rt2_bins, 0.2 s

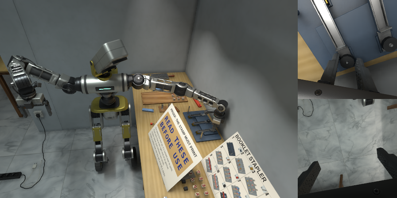R 317 -340 324, 0 0 -100, 0 100 0, 110. L 301 735 54, 0 0 -100, -81 59 0, 31. Base. Camera 1097 106 1009, -77 14 -63, 16 99 4

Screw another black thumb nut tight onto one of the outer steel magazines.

0 128 128 128 128 128 128 0 128 128 133 128 128 179 183 128 128 128
